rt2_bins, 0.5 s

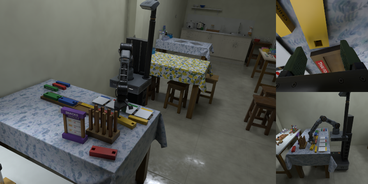R 530 215 85, -1 -5 -100, 99 -14 0, 71. Base. Camera 1620 806 839, -83 -36 -42, -43 90 8

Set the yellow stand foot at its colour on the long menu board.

0 127 143 128 131 127 127 63 128 128 128
